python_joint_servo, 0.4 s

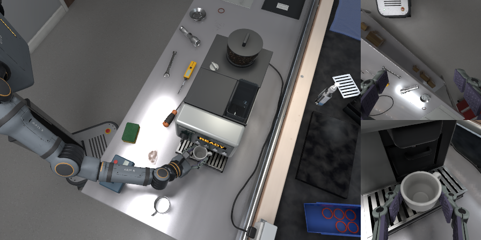R joints 17 37 47 -79 41 -82, 625 -480 97, 82 27 -50, 31 -95 0, 59. L joints 3 143 113 142 -75 14, 403 336 499, 0 0 -100, 0 100 0, 106. Torso joints 887. Camera 470 -721 1113, 12 38 -92, 93 -36 -2
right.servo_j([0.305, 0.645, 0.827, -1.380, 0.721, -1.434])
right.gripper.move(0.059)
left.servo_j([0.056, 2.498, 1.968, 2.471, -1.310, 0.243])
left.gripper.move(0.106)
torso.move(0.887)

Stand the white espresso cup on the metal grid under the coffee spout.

right.servo_j([0.438, 0.571, 0.660, -1.425, 0.726, -1.519])
right.gripper.move(0.050)
left.servo_j([0.061, 2.493, 1.971, 2.468, -1.313, 0.246])
